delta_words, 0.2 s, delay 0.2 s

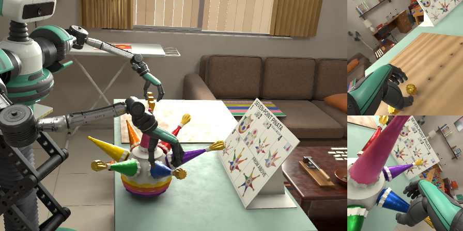R 10 620 1119, 5 98 -18, 90 3 42, 55, tips 15 12 124, 21 83 125, 4 82 125, -12 82 121, -26 82 111. L -65 709 1975, -2 99 -14, -99 0 15, 44, tips 15 -17 124, 21 -76 126, 4 -76 125, -13 -77 122, -27 -79 109. Base. Camera 801, 3 37 93, 100 -7 0

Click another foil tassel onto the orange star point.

R right 1 down 22 near 4 tipaway 0 close 13t500507500i500491500m500493500r500492500l499508498 L down 24 near 2 tipaway 0 close 13t500494500i500510500m500508500r500508500l500508500 B500500500
